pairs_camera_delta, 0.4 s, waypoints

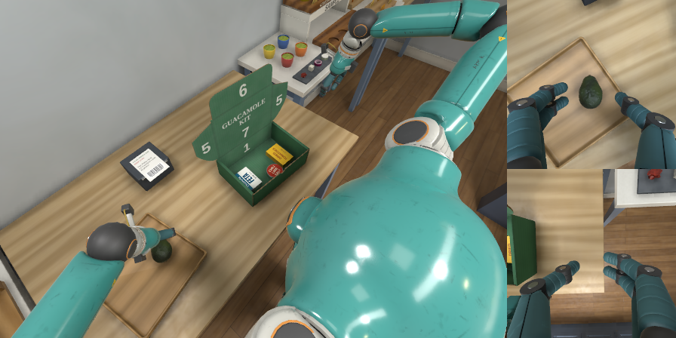R 259 -282 874, -13 44 89, 64 -64 42, 34, tips 0 -26 145, 12 25 146, -12 25 147. L -261 183 643, -11 25 96, 94 -28 18, 69, tips 0 44 146, 12 -42 147, -12 -42 147. Base. Camera 1564, -1 -56 -83

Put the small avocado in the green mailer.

R: grip=+1 thumb thumb_x=+0 thumb_y=+0 thumb_z=+0 index index_x=+0 index_y=+0 index_z=+0 middle middle_x=+0 middle_y=+1 middle_z=+0 | L: position x=+0 y=+40 z=+57 rotation rx=+0.2 ry=-2.7 rz=-4.1 grip=+1 thumb thumb_x=+0 thumb_y=+0 thumb_z=+0 index index_x=+0 index_y=+0 index_z=+0 middle middle_x=+0 middle_y=+0 middle_z=+0 | base forward=+0 left=+0 turn_left=+0.0
